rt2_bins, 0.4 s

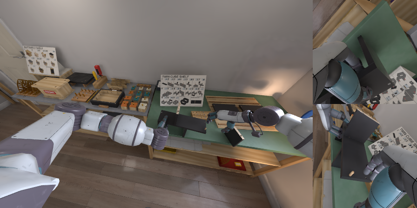R 562 -304 184, 10 4 -99, 54 84 9, 72, tips 22 14 153, 30 109 155, 6 104 154. L 605 23 125, 98 -18 0, 0 0 100, 10, tips 22 -41 153, 29 -71 155, 6 -71 153. Base. Camera 129 14 756, 70 12 -71, 17 -99 0

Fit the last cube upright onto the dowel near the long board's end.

0 133 90 126 123 122 177 157 128 134 128 128 117 128 128 122 128 128 128 128 128 128 128 255 128 128 128 128 128 128 128 128 128 128 128 128
